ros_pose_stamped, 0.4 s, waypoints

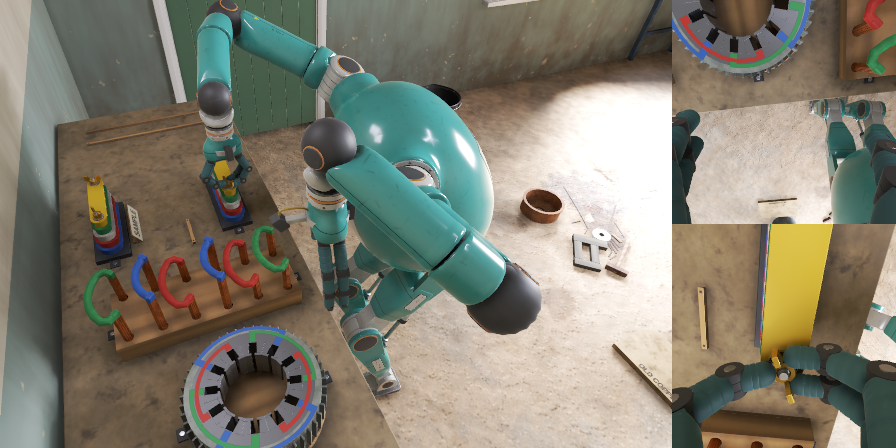R 410 -74 117, 0 0 -100, -94 -33 0, 7, tips 0 -15 129, 12 8 131, -12 11 132. L 269 356 271, 0 0 -100, 0 -100 0, 126, tips 0 75 145, 12 -74 147, -12 -74 147. Base. Camera 391 832 846, -20 -69 -70, -97 25 3
right_pose: {position: {x: 0.4103, y: -0.0736, z: 0.1174}, orientation: {x: -0.816, y: 0.578, z: -0.001, w: 0.000}}
right_gripper: {position: 0.0068}
right_thumb: {thumb_x: 0.0000, thumb_y: -0.0145, thumb_z: 0.1294}
right_index: {index_x: 0.0115, index_y: 0.0079, index_z: 0.1312}
right_middle: {middle_x: -0.0115, middle_y: 0.0108, middle_z: 0.1317}
left_pose: {position: {x: 0.2689, y: 0.3564, z: 0.2708}, orientation: {x: -1.000, y: 0.000, z: 0.001, w: 0.000}}
left_gripper: {position: 0.1261}
left_thumb: {thumb_x: 0.0000, thumb_y: 0.0751, thumb_z: 0.1454}
left_index: {index_x: 0.0115, index_y: -0.0741, index_z: 0.1465}
left_middle: {middle_x: -0.0115, middle_y: -0.0741, middle_z: 0.1465}
base: {forward: 0.0000, left: 0.0000, turn_left: 0.000}

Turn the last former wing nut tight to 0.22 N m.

right_pose: {position: {x: 0.4102, y: -0.0714, z: 0.1173}, orientation: {x: -0.753, y: 0.659, z: -0.001, w: 0.001}}
right_gripper: {position: 0.0000}
right_thumb: {thumb_x: 0.0000, thumb_y: 0.0043, thumb_z: 0.1170}
right_index: {index_x: 0.0115, index_y: -0.0082, index_z: 0.1190}
right_middle: {middle_x: -0.0115, middle_y: -0.0093, middle_z: 0.1184}
left_pose: {position: {x: 0.2687, y: 0.3569, z: 0.2711}, orientation: {x: -1.000, y: 0.000, z: 0.000, w: 0.000}}
base: {forward: 0.0000, left: 0.0004, turn_left: 0.000}
